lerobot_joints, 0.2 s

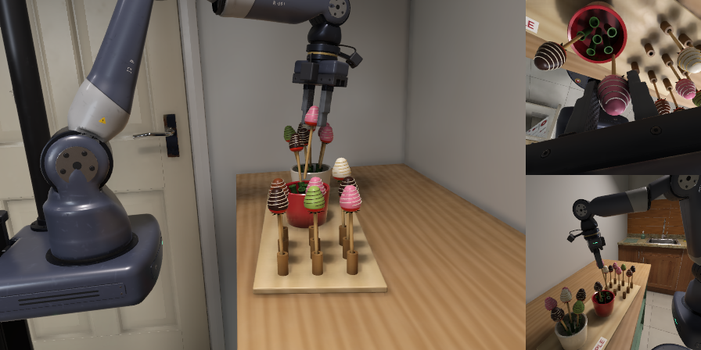R joints -12 34 63 -2 93 -22, 520 87 249, -17 -7 -98, 56 -83 -4, 32. Torso joints 526. Base. Camera 283 -774 371, 13 96 -26, 99 -15 -5
{"j1.pos": -11.5, "j2.pos": 33.9, "j3.pos": 63.3, "j4.pos": -2.0, "j5.pos": 93.3, "j6.pos": -22.5, "grip.pos": 29, "t1.pos": 526.4, "forward.pos": 0.0, "left.pos": 0.0, "turn_left.pos": 0.0}

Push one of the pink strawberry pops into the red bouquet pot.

{"j1.pos": -14.1, "j2.pos": 41.4, "j3.pos": 51.8, "j4.pos": -1.6, "j5.pos": 99.5, "j6.pos": -20.1, "grip.pos": 27, "t1.pos": 526.4, "forward.pos": -0.1, "left.pos": -0.1, "turn_left.pos": 0.0}
